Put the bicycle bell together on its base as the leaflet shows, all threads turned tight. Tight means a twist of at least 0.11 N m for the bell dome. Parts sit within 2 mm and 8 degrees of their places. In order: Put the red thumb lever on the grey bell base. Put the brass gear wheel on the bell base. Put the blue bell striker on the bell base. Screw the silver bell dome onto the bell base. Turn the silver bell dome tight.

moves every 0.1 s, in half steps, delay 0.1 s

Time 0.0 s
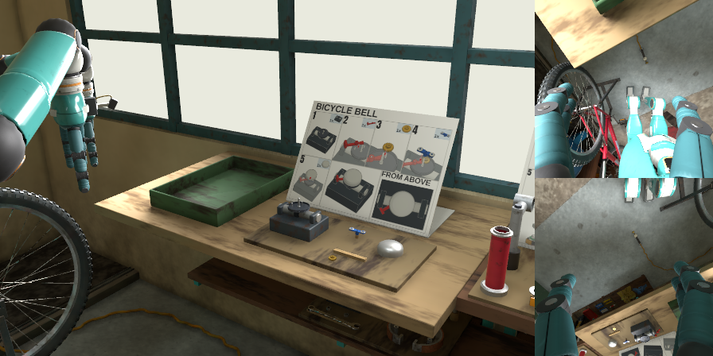C521 R412581478501600501460500592126t500425646i512574647m488574647e410548408 L384600568501600500540500409126t500575645i512426647m488426647e323555608

hold
B501499500
B502497501
B504495502
B506492503
B509490504
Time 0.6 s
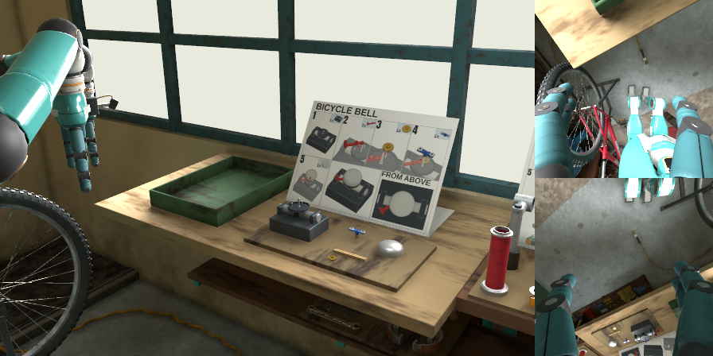C521 R414581477501600501460500592126t500425646i512574647m488574647e412548407 L385600568501600500541500409126t500575645i512426647m488426647e324555608

B511487505
B513484506
B515482506
B516480507
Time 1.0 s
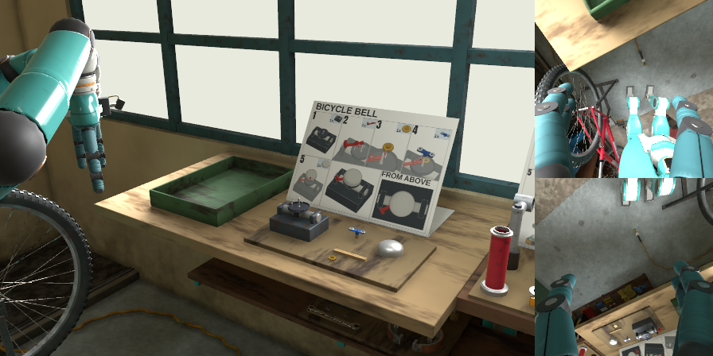C521 R420581476501600500459500591126t500425646i512574647m488574647e419548406 L390600566501600500542500409126t500575645i512426647m488426647e329555605

B518478508
B520475509
B522473510
B524472511
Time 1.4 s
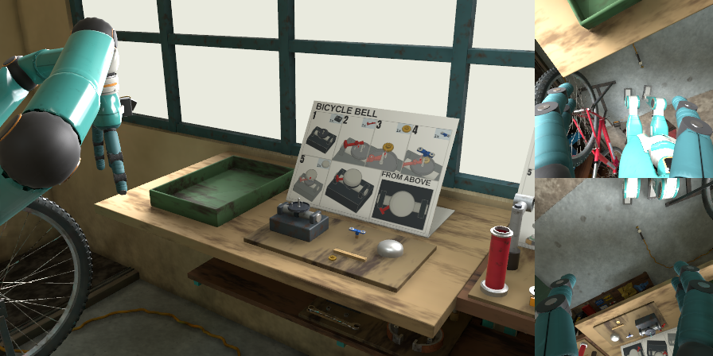C521 R431581473501600501457500590126t500425646i512574647m488574647e432548403 L399600563501600500544500410126t500575645i512426647m488426647e337555600

B525470511
B526468511
B528467512
B529466513
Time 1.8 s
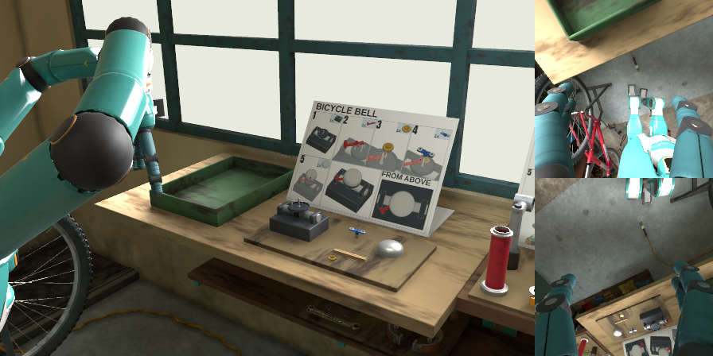C521 R446581470501600501454500589126t500425646i512574647m488574647e449548400 L411600558501600500547500412126t500575645i512426647m488426647e348555594

B530464513
B530463514
B531462514
B532461514
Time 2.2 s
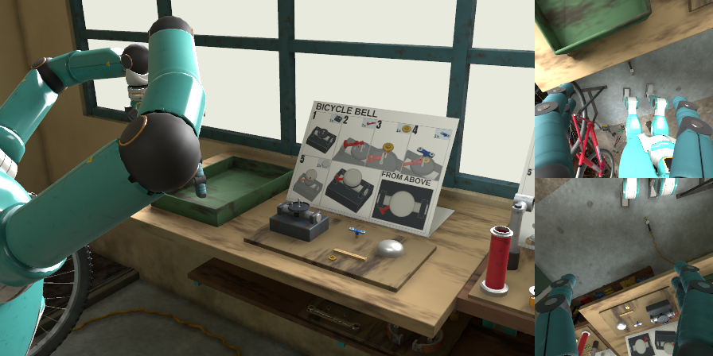C521 R465581467501600501450500587126t500425646i512574647m488574647e470548397 L426600554501600500551500414126t500575645i512426647m488426647e361555586

B533461514
B533461514
B533461515
B533461515
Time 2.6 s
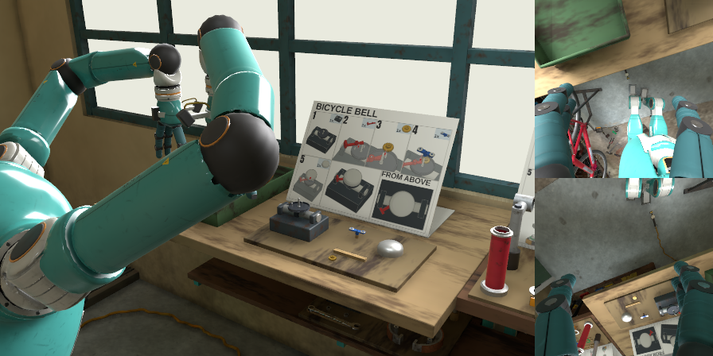C521 R485581464500600501447500584126t500425646i512574647m488574647e494548395 L443600549501600500554500416126t500575645i512426647m488426647e376555579

B533461515
B532461514
B532461514
B531462514
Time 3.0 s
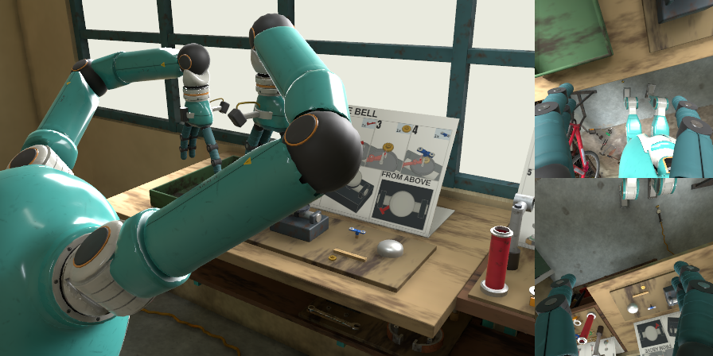C521 R505581463500600501443500582126t500425646i512574647m488574647e517548394 L460600546501600500558500419126t500575645i512426647m488426647e392555573

B531463514
B530464513
B529465513
B528466512
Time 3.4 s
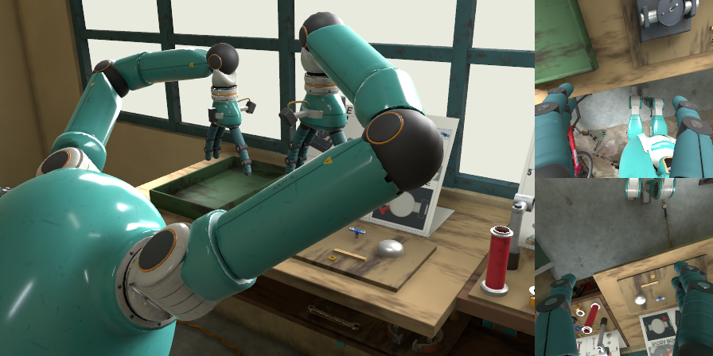C521 R525581462500600501439500580126t500425646i512574647m488574647e540548393 L476600543501600500561500421126t500575645i512426647m488426647e407555567

B527467512
B525469511
B524471511
B522473510
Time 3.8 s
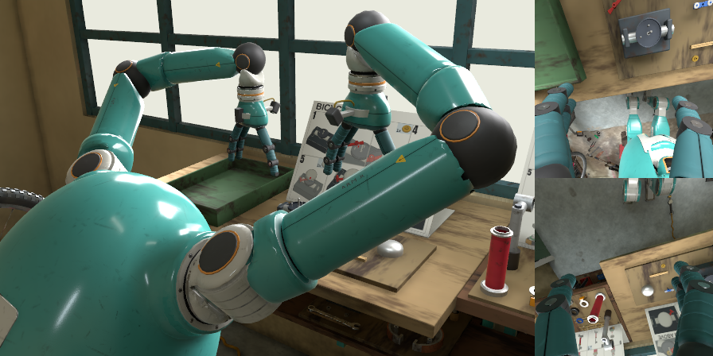C521 R542581462500600501437500577126t500425646i512574647m488574647e559548394 L490600541500600500564500423126t500575645i512426647m488426647e420555562

B521475509
B519477508
B517479508
B515482507
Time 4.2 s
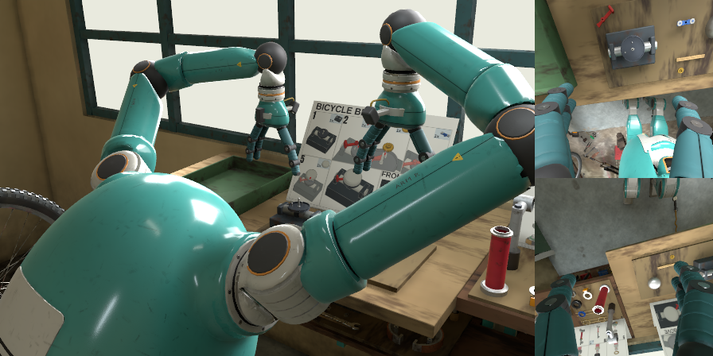C521 R555581462500600501434500575126t500425646i512574647m488574647e574548395 L501600540500600500566500425126t500575645i512426647m488426647e430555559

B513484506
B511486505
B509489504
B507491503
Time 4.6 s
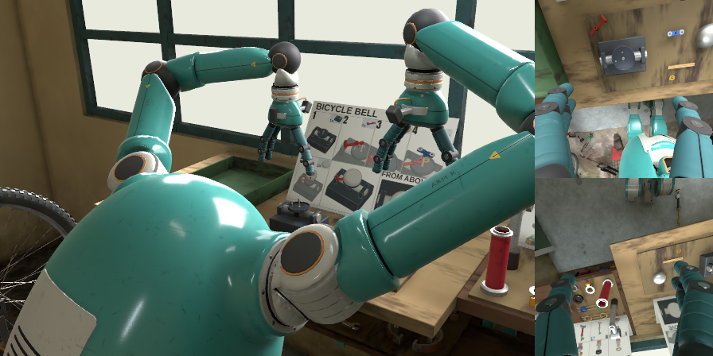C521 R564581463500600501433500574126t500425646i512574647m488574647e584548396 L508600540500600500568500426126t500575645i512426647m488426647e437555558

B505494502
B503497501
hold
hold
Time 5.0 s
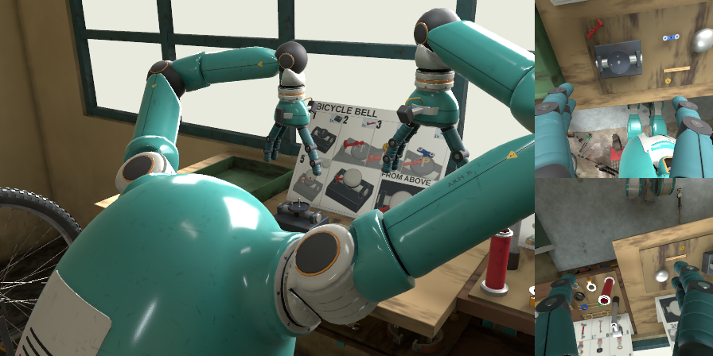C521 R567581463500600501432500574126t500425646i512574647m488574647e588548396 L511600539500600500568500427126t500575645i512426647m488426647e440555557

hold
hold
hold
L506504514500484500500t500493500i500507500m500507500
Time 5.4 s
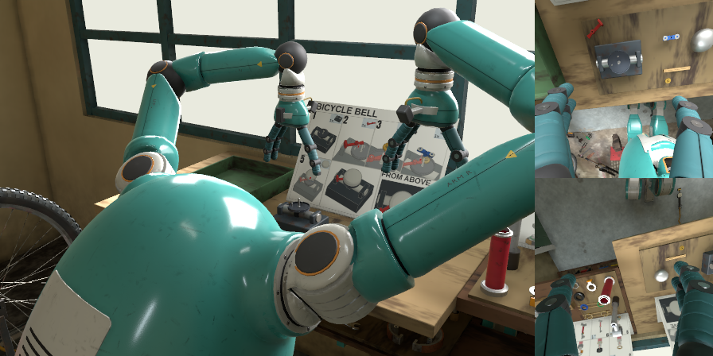C521 R567581463500600501432500574126t500425646i512574647m488574647e588548396 L511600539500600500568500427126t500575645i512426647m488426647e440555557

L512512529500468500500t500488500i500512500m500512500
L517530544500452500500t500488500i500512500m500512500
L523546555500438500500t500490500i500511500m500511500
L526558564500426500500t500493500i500511500m500511500
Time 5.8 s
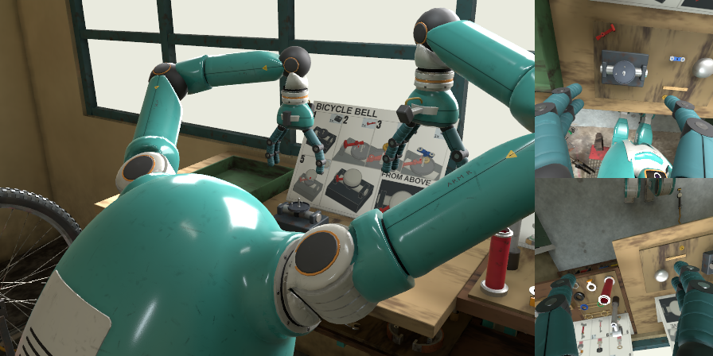C521 R567581463500600501432500574126t500425646i512574647m488574647e588548396 L513604547500600500586500449108t500563646i512438647m488438647e441556558

L528562568500420500500t500495500i500511500m500511500e519514506
L530566569500418500500t500495500i500511500m500511500e522514506
L528564568503418500500t500494500i500511500m500511500e527516505
L525562562503424500500t500492500i500511500m500511500
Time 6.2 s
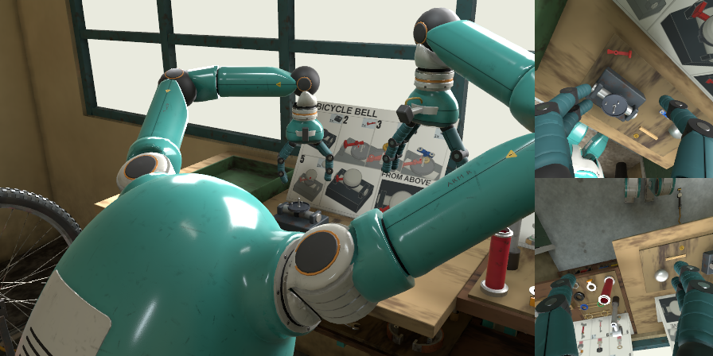C521 R567581463500600501432500574126t500425646i512574647m488574647e588547396 L520618561500600499600500507089t500556646i512451647m488451647e445560559

L520556553501434499500t500492500i500511500m500511500
L515544537501448499500t500491500i500512500m500512500
L510534522500464500500t500491500i500512500m500512500
L505520510500482500500t500491500i500512500m500512500
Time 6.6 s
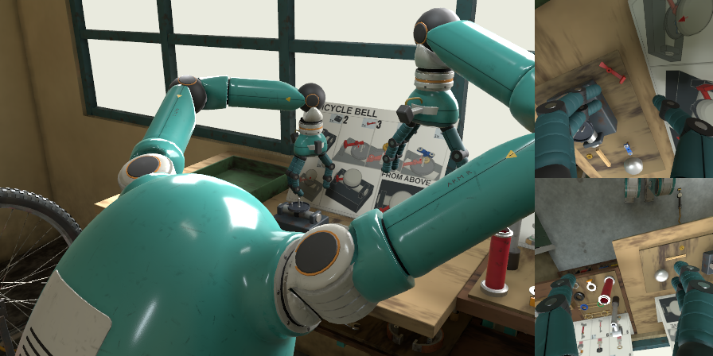C521 R567581463500600501432500574126t500425646i512574647m488574647e588548396 L524629571500600500587500550066t500547646i512464647m488464647e450564561

Lt500491500i500513500m500513500
Lt500489500i500513500m500513500
Lt500488500i500512500m500512500
Lt500487499i500506499m500506499
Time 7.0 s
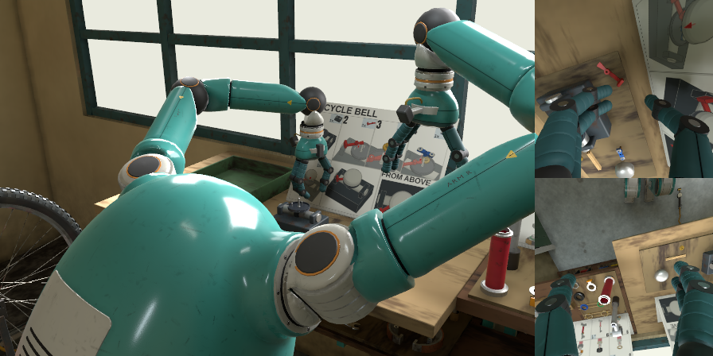C521 R567581463500600501432500574126t500425646i512574647m488574647e588548396 L524630572500600500584500554040t500535646i512478647m488478647e451565561

Lt500487499i500505499m500505499
Lt500487500
Lt500497499i500504499m500504499
Lt500489495i500511496m500511496
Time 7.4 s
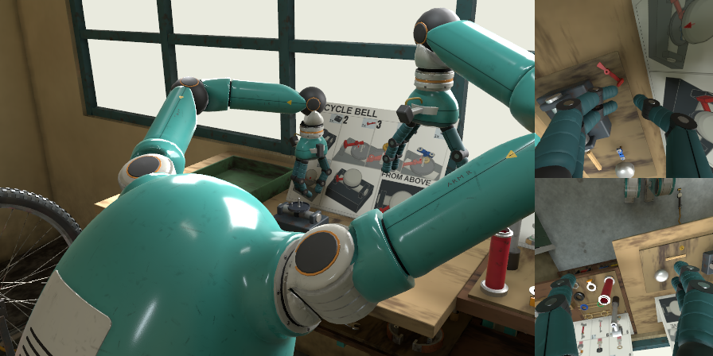C521 R567581463500600501432500574126t500425646i512574647m488574647e588548396 L524630572500600500584500554019t500520646i512484646m488484646e451565561

Lt500496499i500501500m500501500
Lt500488496i500506498m500506498
L500502500t500503503i500495503m500495503
L496514499500498500500t500500501i500501500m500501500
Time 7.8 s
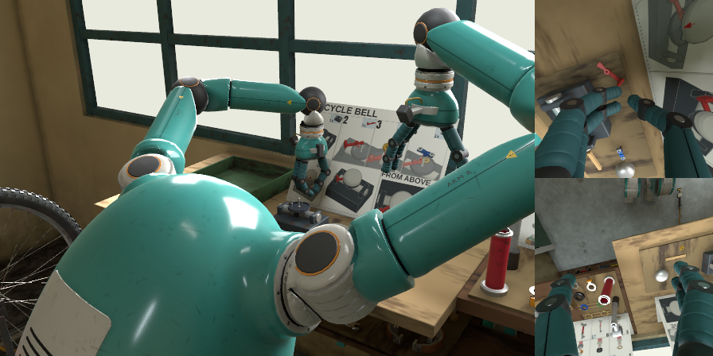C521 R567581463500600501432500574126t500425646i512574647m488574647e588548396 L524630572500600500584500554005t500512643i512490645m488490645e451565561

L493530496t500505503i500495502m500495502
L493544496500498500500
L496548496
L497540497
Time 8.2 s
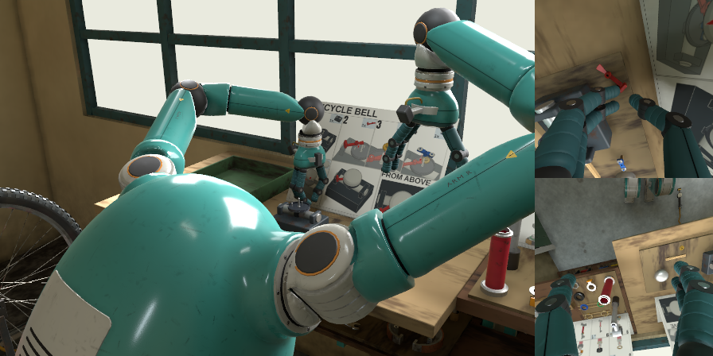C521 R567581463500600501432500574126t500425646i512574647m488574647e588548396 L523638572500600500583500555013t500516645i512486646m488486646e450567562

L499528499
L500516500
hold
hold
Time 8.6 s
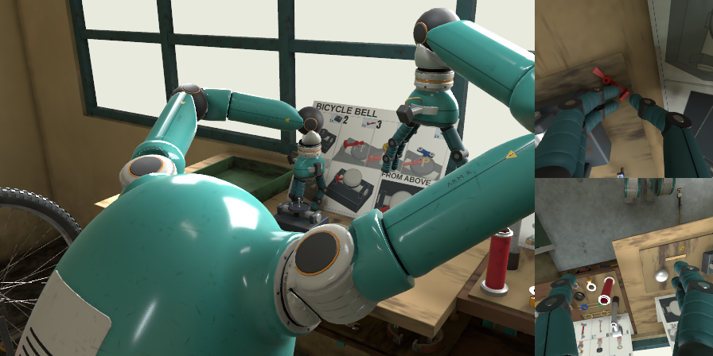C521 R567581463500600501432500574126t500425646i512574647m488574647e588548396 L523643571500600500583500555014t500516645i512485646m488485647e451570562

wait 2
Lt500495500i500505500m500505500
hold
Lt500495500m500505500
Lt500495500i500505500m500505500
Lt500497500i500504500m500505500
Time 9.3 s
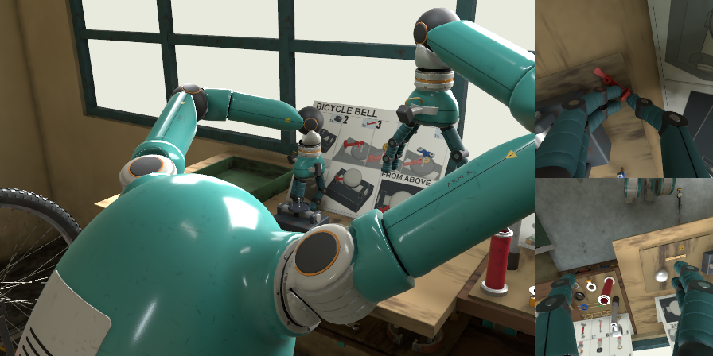C521 R567581463500600501432500574126t500425646i512574647m488574647e588548396 L523643571500600500583500555006t500512646i512489646m488489647e451570562

Lt500500499i500504500m500505500
Lt500499499i500502500m500502499
Lt500495498i500501499m500502499
Lt500491497i500503498m500503498
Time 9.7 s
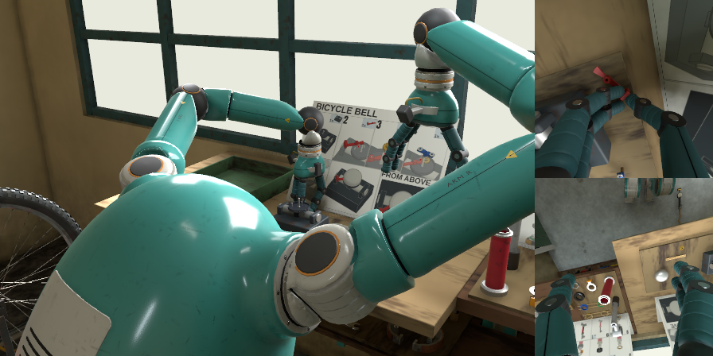C521 R567581463500600501432500574126t500425646i512574647m488574647e588548396 L523643571500600500583500555000t500511645i512493646m488494647e451570562

Lt500494498i500502499m500502499
L500496500
L500488500t500498499m500499500
L500482500501504499500e498486496
